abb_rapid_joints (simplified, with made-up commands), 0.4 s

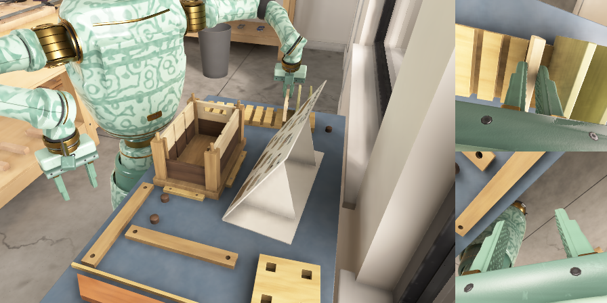R joints 123 72 -120 117 -117 97 13, 421 -362 155, 0 -1 -100, -1 -100 1, 56. L joints 102 81 -105 114 116 -109 13, 382 454 106, -12 17 -98, 82 57 0, 11. Torso joints 293. Base. Camera 1066 -485 682, -59 54 -60, 67 74 0
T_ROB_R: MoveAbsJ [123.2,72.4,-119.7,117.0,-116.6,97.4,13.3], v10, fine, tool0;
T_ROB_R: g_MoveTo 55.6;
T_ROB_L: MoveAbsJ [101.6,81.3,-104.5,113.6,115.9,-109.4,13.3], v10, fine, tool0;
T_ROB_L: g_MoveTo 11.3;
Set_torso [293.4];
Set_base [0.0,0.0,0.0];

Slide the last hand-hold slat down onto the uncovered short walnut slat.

T_ROB_L: MoveAbsJ [114.6,74.7,-106.7,118.0,132.1,-122.1,29.3], v300, fine, tool0;
T_ROB_L: g_MoveTo 0.3;
Set_base [0.0,0.1,0.0];
